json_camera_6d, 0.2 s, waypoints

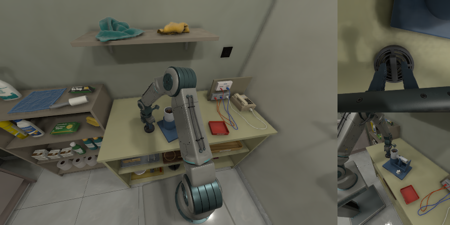R -148 102 849, 0 71 70, 70 51 -51, 27. Camera 1523, 0 -71 -70
{"arm": {"position": [-0.148, 0.102, 0.849], "rotation": [0.718, -0.488, 0.496, 0.696, 0.508, -0.507], "gripper": 0.027}}

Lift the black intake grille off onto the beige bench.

{"arm": {"position": [-0.147, 0.101, 0.848], "rotation": [0.717, -0.488, 0.497, 0.697, 0.508, -0.506], "gripper": 0.029}}
